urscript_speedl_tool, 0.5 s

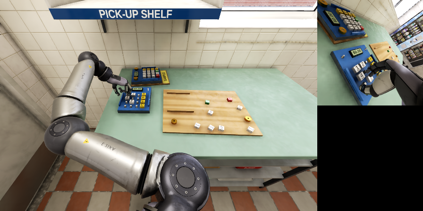R -177 389 480, -4 100 -1, 98 4 21, 31, tips 12 18 104, 20 61 105, 5 61 106, -9 34 55. Base. Head -67 45. Camera 460, 0 70 71, 100 0 0

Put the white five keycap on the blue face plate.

speedl(in_tool([-0.086, 0.216, -0.016, -0.01, 0.01, 0.30]), a=5)
rq_move(157)
set_thumb([0.000, 0.000, 0.000])
set_index([0.000, 0.000, 0.000])
set_middle([0.000, 0.000, 0.000])
set_ring([0.000, 0.000, 0.000])
set_base([0.000, 0.000, 0.000])
set_head([0.00, 0.00])
